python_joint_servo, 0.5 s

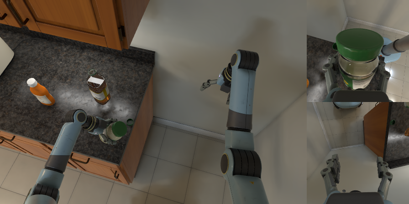R joints 62 -12 50 5 -110 -164, 634 -82 1237, 0 17 -98, 8 98 17, 95. L joints 6 28 84 64 -83 -81, 438 306 1002, 16 -57 -81, -97 -25 -2, 81. Torso joints 704. Camera 122 27 2039, 45 13 -88, 28 -96 0
right.servo_j([1.077, -0.208, 0.864, 0.080, -1.916, -2.855])
right.gripper.move(0.095)
left.servo_j([0.109, 0.496, 1.460, 1.112, -1.445, -1.412])
left.gripper.move(0.081)
torso.move(0.704)

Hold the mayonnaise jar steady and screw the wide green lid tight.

right.servo_j([1.075, -0.208, 0.870, 0.079, -1.918, -2.856])
left.servo_j([0.135, 0.546, 1.220, 1.564, -1.408, -1.686])
left.gripper.move(0.062)
